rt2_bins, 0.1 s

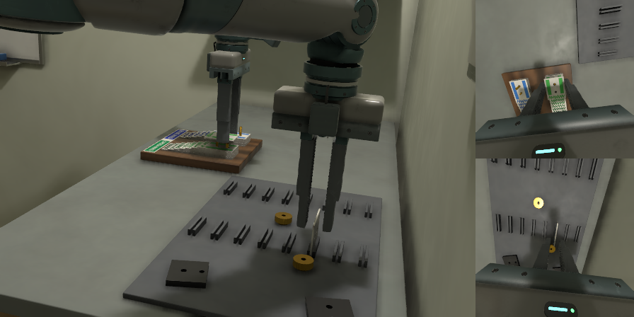R 612 -557 65, 0 0 -100, 82 -58 0, 22. L 629 -138 68, 0 0 -100, -57 -82 0, 50. Base. Camera 292 -1109 338, 33 89 -30, 94 -33 6

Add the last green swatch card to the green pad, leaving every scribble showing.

0 128 128 125 128 128 128 212 128 128 125 128 128 128 168 128 128 128
